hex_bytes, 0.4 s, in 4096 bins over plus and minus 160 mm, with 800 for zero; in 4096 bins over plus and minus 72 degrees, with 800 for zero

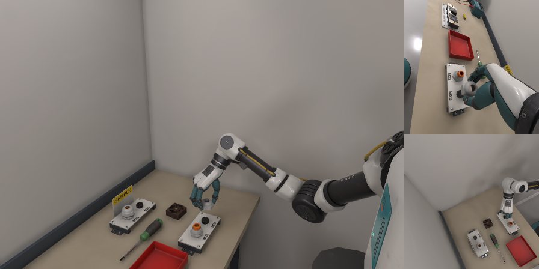R 20 582 821, 1 100 0, -86 1 -51, 37, tips 15 21 124, 23 73 125, 7 73 125, -10 42 56, -22 42 51. Base. Camera 693, 0 37 93, 100 -1 0

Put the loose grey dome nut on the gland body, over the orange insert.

8D4AAB8067FC80457AC4A800800800800800800800800800800800800800800800800800800
